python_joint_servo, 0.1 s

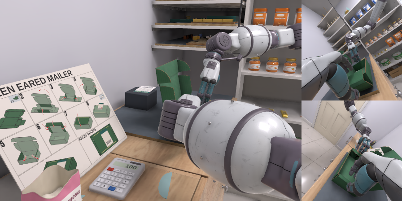R joints 79 49 -72 99 95 -56 -55, 679 -120 99, 15 4 -99, -2 100 4, 25, tips 21 35 153, 30 81 155, 6 81 155. L joints 57 52 -55 94 134 -42 -84, 673 123 91, 17 -58 -79, -16 78 -61, 70, tips 21 -13 153, 30 -103 155, 6 -103 154. Torso joints 513. Base. Camera 466 859 422, 40 -86 -31, -90 -43 1
right.servo_j([1.374, 0.850, -1.256, 1.731, 1.664, -0.969, -0.952])
right.gripper.move(0.025)
right.move_thumb(0.021, 0.035, 0.153)
right.move_index(0.030, 0.081, 0.155)
right.move_middle(0.006, 0.081, 0.155)
left.servo_j([0.992, 0.905, -0.962, 1.647, 2.335, -0.724, -1.468])
left.gripper.move(0.070)
left.move_thumb(0.021, -0.013, 0.153)
left.move_index(0.030, -0.103, 0.155)
left.move_middle(0.006, -0.103, 0.154)
torso.move(0.513)
base.move(0.000, 0.000, 0.000)

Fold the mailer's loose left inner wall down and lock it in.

right.servo_j([1.370, 0.837, -1.297, 1.712, 1.635, -0.944, -0.955])
right.gripper.move(0.019)
right.move_thumb(0.021, 0.038, 0.152)
right.move_index(0.030, 0.078, 0.154)
right.move_middle(0.006, 0.079, 0.154)
left.servo_j([0.992, 0.908, -0.961, 1.652, 2.335, -0.723, -1.466])
left.gripper.move(0.071)
left.move_thumb(0.021, -0.012, 0.153)
left.move_middle(0.006, -0.104, 0.154)
